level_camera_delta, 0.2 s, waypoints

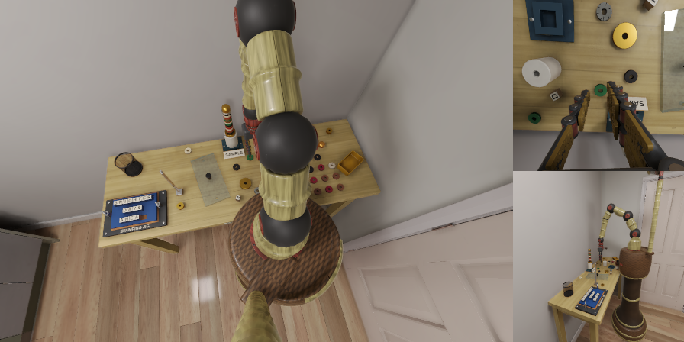R -14 907 554, -1 100 -1, -96 -2 -28, 29. Camera 1070, 0 90 43, 100 0 0

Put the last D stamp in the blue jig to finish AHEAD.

R545518535500481499500
